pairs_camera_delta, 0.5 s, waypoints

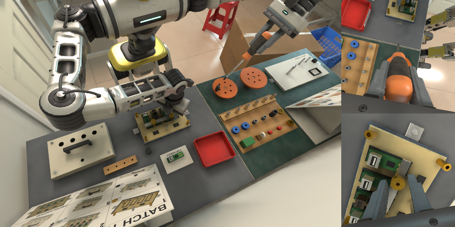R 4 3 687, -5 47 88, 86 47 -21, 31. L 285 -221 550, -49 58 65, -40 -81 42, 29. Base. Camera 1451, 5 -48 -88

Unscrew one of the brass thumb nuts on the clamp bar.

R: position x=+0 y=-1 z=+0 rotation rx=-0.1 ry=+2.1 rz=+4.1 grip=-31 | L: position x=+0 y=+0 z=+0 grip=-27 | base forward=+0 left=+0 turn_left=+0.0
